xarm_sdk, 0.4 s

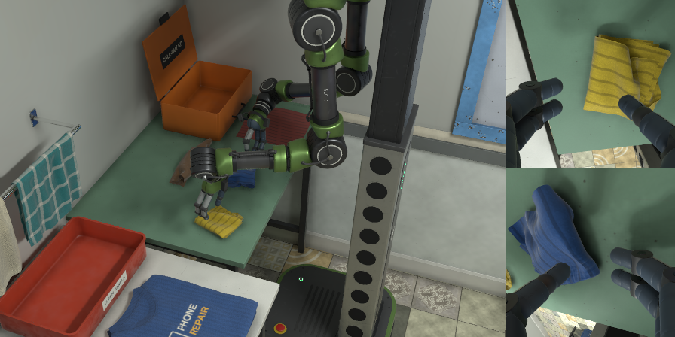R 363 -119 46, 0 48 -88, -22 -86 -47, 38, tips 0 -28 145, 12 27 146, -12 27 146. L 352 271 102, 14 0 -99, -25 -97 -4, 54, tips 0 36 145, 12 -35 147, -12 -35 146. Base. Camera -278 1647 1401, 27 -75 -60, -94 -34 1
right.set_servo_cartesian([362.5, -119.2, 45.7, -151.9, 5.9, -11.2])
right.set_gripper_position(259)
right.move_thumb(0.0, -28.4, 145.5)
right.move_index(11.5, 27.1, 146.4)
right.move_middle(-11.5, 27.2, 146.5)
left.set_servo_cartesian([352.5, 271.1, 102.2, -177.8, -8.0, -14.9])
left.set_gripper_position(364)
left.move_thumb(0.0, 36.3, 145.4)
left.move_index(11.5, -34.8, 146.5)
left.move_middle(-11.5, -34.8, 146.4)
base.move(0.0, 0.0, 0.0)

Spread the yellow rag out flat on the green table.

right.set_servo_cartesian([363.4, -138.4, 64.3, -157.7, -1.7, -3.2])
right.set_gripper_position(295)
right.move_thumb(0.0, -31.1, 145.5)
right.move_index(11.5, 30.2, 146.4)
right.move_middle(-11.5, 29.2, 146.5)
left.set_servo_cartesian([352.5, 271.2, 102.2, -177.8, -8.0, -14.9])
left.set_gripper_position(368)
left.move_thumb(0.0, 36.8, 145.4)
left.move_index(11.5, -35.1, 146.6)
left.move_middle(-11.5, -35.2, 146.5)
base.move(0.1, 0.0, 0.0)
